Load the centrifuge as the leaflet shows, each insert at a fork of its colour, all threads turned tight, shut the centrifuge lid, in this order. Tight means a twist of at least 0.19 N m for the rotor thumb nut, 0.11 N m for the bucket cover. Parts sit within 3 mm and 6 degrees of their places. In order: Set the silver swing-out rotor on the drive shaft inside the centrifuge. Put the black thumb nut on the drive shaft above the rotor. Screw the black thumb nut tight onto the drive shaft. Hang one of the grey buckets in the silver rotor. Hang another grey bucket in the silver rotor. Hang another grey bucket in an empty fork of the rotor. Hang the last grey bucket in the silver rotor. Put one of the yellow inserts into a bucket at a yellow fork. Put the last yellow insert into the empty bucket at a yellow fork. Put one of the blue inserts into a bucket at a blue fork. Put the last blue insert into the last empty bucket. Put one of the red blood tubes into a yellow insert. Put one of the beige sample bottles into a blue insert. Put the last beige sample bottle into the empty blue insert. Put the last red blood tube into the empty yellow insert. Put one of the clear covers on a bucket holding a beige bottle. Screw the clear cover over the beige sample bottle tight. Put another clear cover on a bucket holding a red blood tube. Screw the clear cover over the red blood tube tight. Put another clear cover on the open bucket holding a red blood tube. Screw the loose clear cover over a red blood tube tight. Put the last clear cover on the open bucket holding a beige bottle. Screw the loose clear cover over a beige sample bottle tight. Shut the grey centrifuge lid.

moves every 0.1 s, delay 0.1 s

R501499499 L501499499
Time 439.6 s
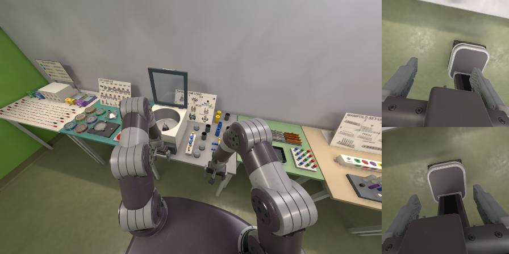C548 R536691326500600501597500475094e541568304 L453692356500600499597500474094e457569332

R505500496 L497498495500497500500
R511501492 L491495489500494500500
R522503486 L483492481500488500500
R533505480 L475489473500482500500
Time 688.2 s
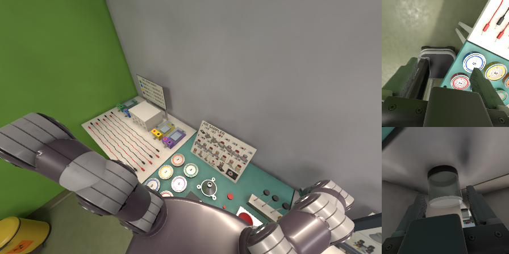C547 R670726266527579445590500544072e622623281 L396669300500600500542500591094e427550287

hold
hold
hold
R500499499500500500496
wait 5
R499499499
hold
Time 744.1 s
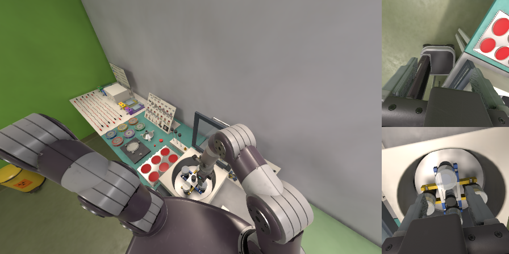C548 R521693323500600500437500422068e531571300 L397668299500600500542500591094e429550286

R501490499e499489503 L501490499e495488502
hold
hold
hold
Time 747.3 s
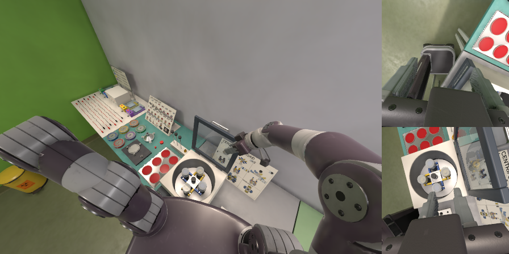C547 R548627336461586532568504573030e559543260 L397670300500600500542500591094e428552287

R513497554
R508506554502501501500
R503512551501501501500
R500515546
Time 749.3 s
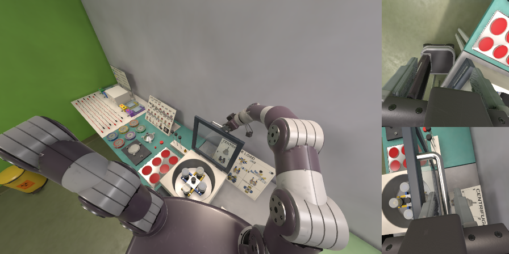C548 R549641379458584535564500577030e564562298 L397670299500600500542500591094e428552286

R502499498500500500479
hold
R501499499
hold
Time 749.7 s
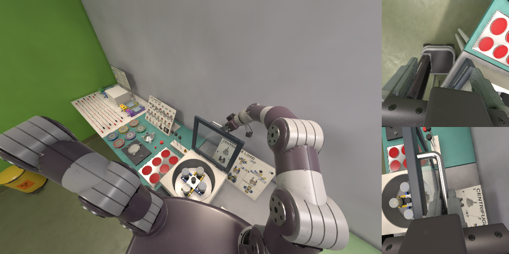C548 R549641379458584535564500577012e564562298 L397670299500600500542500591094e428552286

R501499499500500501497
R501499499500500501497
R501499499500499500497
R501499499500499500497
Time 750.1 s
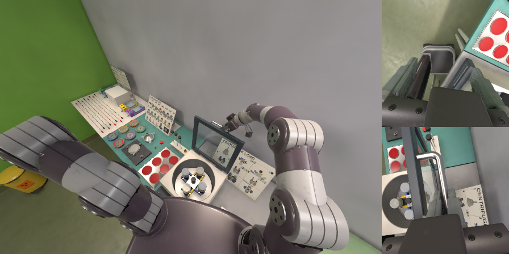C548 R549641379458584535565500576012e564562298 L397670299500600500542500591094e428552286

R501499499500499500497
R501499499501499500497
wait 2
R498497494
R493496488
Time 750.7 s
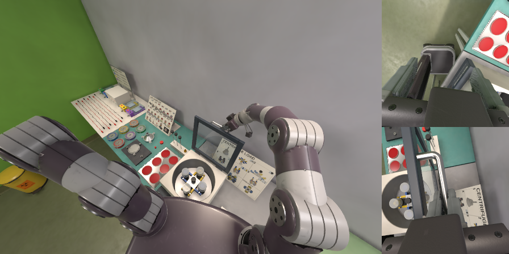C548 R549641379459584535565500576012e564562298 L397670299500600500542500591094e428552286

R485494479
R478493470499499501500
R472494462498499501500
R468496458497499501500
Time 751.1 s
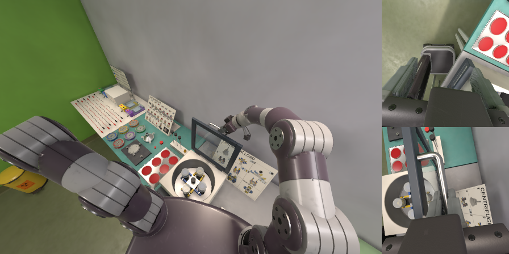C548 R543639372459584536565499576012e560557290 L396670299500600500542500591094e427552285

R467500456495499502500
R467504456493499503500
R467509456491499504500
R468512456490499504500
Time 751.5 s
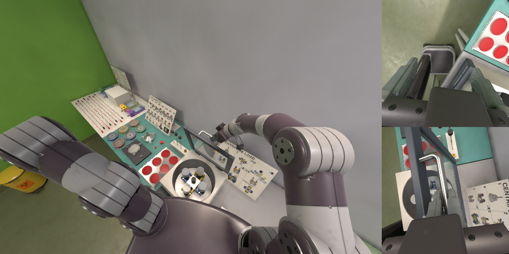C548 R529639356457584532565504576012e556551280 L397670299500600500542500591094e428552286

R468516457489499504500
R469519457489498505500
R470522459489498505500
R471525460489498504500
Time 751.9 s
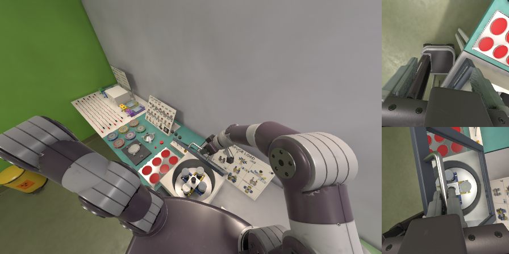C548 R515645339452585520564518575012e551550276 L397670299500600500542500591094e428552286

R473528462489498504506
R475530463490498504500
R477533466491499503500
R478535468492499502500
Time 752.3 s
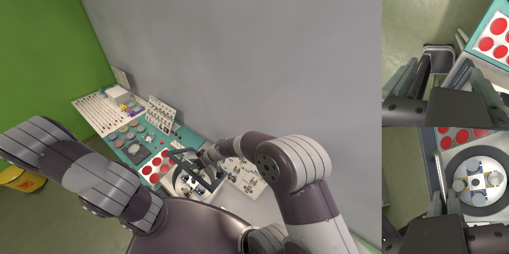C548 R502658324446584507561532572012e546555278 L397670299500600500542500591094e428552286

R481538470494499502500
R483540473496500501500
R485541475497500500500
R488542478
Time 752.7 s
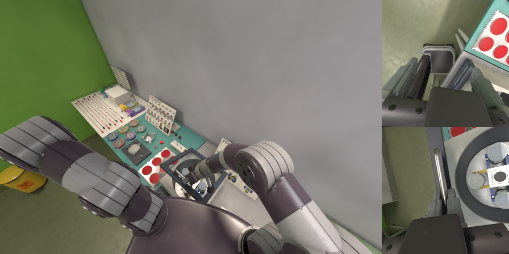C547 R492674312444583500559540571012e540567282 L397670299500600500542500591094e428552286

R491541481
R494538484
R497532488e488525506
R499525491e490519507 Le499501500
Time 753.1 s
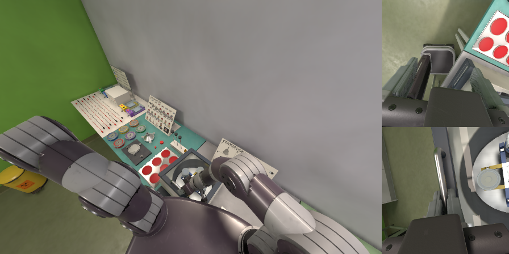C548 R487692305443582500558541570012e534582282 L397670299500600500542500591094e428552286

R501520493e491515507
R502515494
R502512495
R503510495
